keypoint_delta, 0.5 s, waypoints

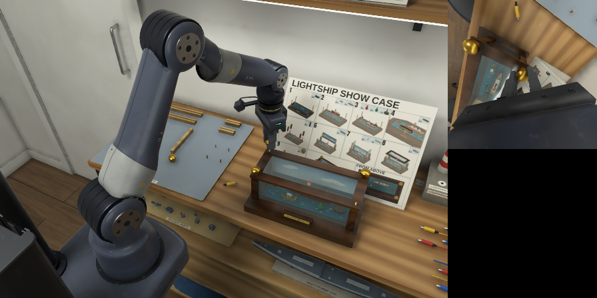R 89 718 845, 0 100 0, -31 0 95, 24. Base. Camera 877, -4 66 75, 100 6 0

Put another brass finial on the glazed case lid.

R500516498492501523507501478 B500500500
